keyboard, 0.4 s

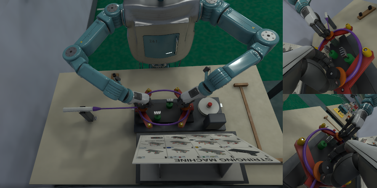R -63 792 360, -1 100 1, 100 1 0, 28, tips 14 25 124, 24 68 125, 6 68 125. L 154 792 361, 0 100 0, 96 0 28, 28, tips 16 -26 124, 24 -69 125, 7 -69 125. Base. Camera 972, -8 88 47, 100 9 0

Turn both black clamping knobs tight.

R> w1 e39 x15 thumb 0 -4 2 index 1 2 1 middle -1 1 1 L> e39 x15 thumb -1 3 1 index 0 -2 1
